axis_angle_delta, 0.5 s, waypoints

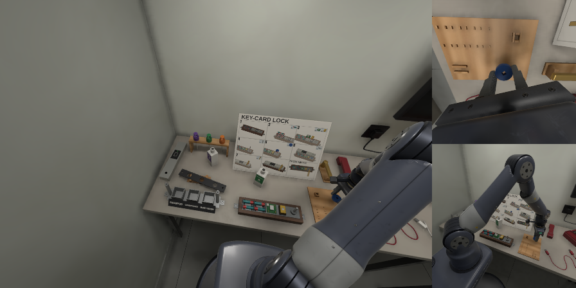R 435 -321 56, 0 -1 -100, 95 32 0, 35. Base. Camera 20 166 768, 67 12 -73, 17 -98 0

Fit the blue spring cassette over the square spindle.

position: -3.7 7.9 6.3; rotation: 0.00 0.00 1.00 29.4; gripper: 0.1
base: 0.0 0.0 0.0
